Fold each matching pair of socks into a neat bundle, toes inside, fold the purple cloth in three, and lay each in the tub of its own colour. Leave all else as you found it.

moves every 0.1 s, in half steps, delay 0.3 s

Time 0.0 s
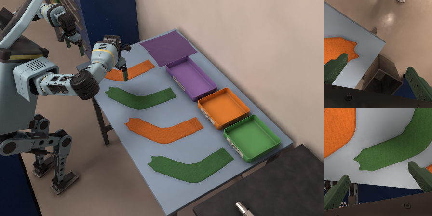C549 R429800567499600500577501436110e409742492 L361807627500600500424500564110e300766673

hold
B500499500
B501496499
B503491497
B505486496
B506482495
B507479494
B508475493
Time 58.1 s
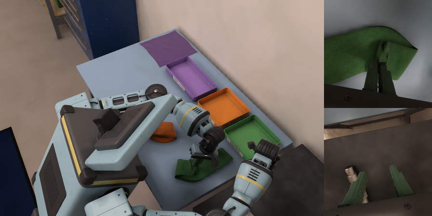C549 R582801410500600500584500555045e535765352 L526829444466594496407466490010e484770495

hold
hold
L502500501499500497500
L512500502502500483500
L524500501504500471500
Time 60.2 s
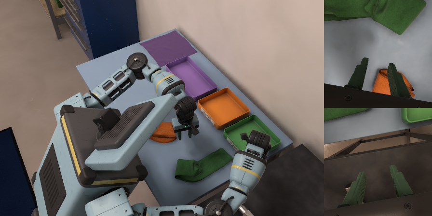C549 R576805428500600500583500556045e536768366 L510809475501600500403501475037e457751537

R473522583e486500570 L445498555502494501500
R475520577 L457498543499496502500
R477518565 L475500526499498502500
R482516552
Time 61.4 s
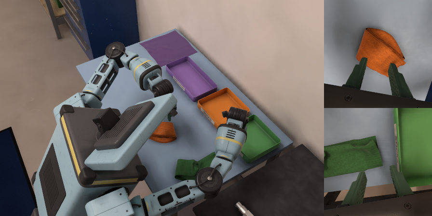C549 R565815460500600500583500556044e531770392 L490808494500600500406500467041e437752551

R486564513492500511500
R491556509495500506500
R495548504496500503497
R499538502499500502497
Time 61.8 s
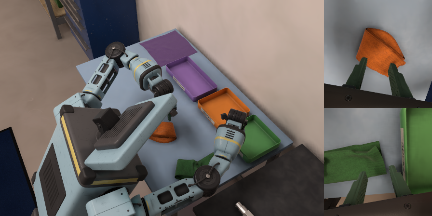C549 R562825463493600495582509557042e528776400 L490808494500600500406500467041e437752551

R500528500
R500514500
hold
R500508500
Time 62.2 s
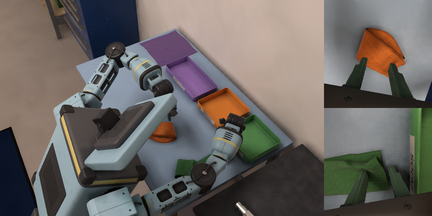C549 R562835464490599493582512556039e526781402 L490808494500600500406500467041e437751551

hold
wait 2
R496508498500500500491
R492508494500500500481
R489506492e509500487
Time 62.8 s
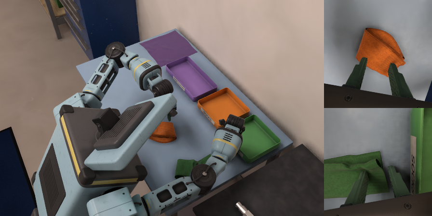C549 R562835464490599494582512556038e526781402 L490808494500600500406500467041e437752551

R490506493499500502490e506496488
R492506494
R492506494499500502495
R490506493499500502495
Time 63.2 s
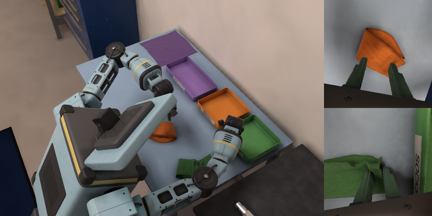C549 R560835462490599494582511556011e528780398 L490808494500600500406500467041e437752551

R490506493500500500500
hold
hold
R498506499499500502490
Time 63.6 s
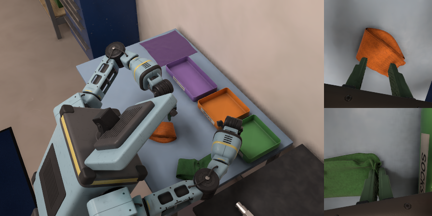C549 R558835461490599493582512556005e529780397 L490808494500600500406500467041e437752551

hold
hold
R489478492500506491500
R477452484502512483500
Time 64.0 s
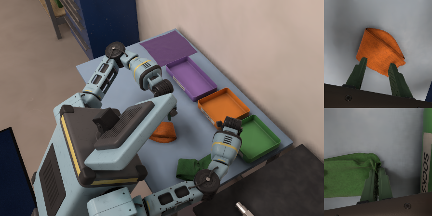C549 R558835461490599493582512556004e529781396 L490808494500600500406500467041e437752551

R469434477504516479500
R461432475506518480500
R453440473506516480500
R447450468506516480500e511472449
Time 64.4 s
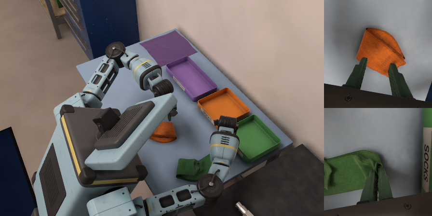C549 R554826458500600495587502550004e533777387 L490808494500600500406500467041e437752551

R440462464506518480500e508474455
R434470463507518479500
R429486468508516480500
R427500476508516480500e501480485 L500500500
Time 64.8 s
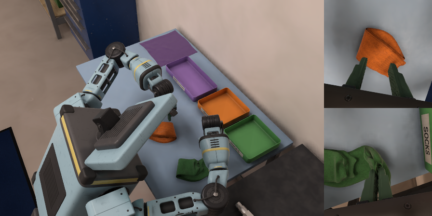C549 R542815451516599499591486538004e535771375 L490808494500600500406500467041e437751551

R430520484507518481500e499478502
R432536492509516482500e497494519
R437546499511514483500e495510531
R443548502511514483500e495508540
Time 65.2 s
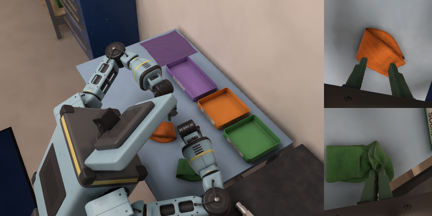C549 R527815445532595502592469525004e536768372 L490808494500600500406500467041e437752551

R454540501510512485500e493494539
R466528500506510489522e494496533
R481512501503506495500e497498519
hold
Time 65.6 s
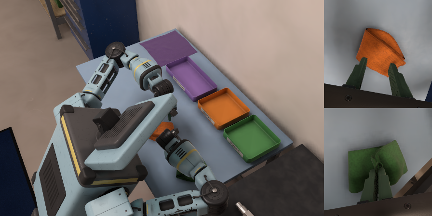C549 R514825445544590505589456513004e534768380 L490808494500600500406500467041e437752551

hold
hold
hold
R493502501502498514500 L505500503
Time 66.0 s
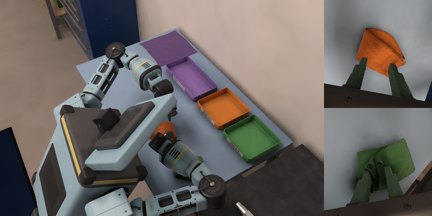C549 R512827445547588505588453510026e534768382 L490808494500600500406500467041e437752551

R485504499505498530500 L511500506
R484506496505498534500 L512502506
R483504498505498534500 L511502506
R482502500505498534500 L510500507
R481500497504496536500 L511500508498500499500
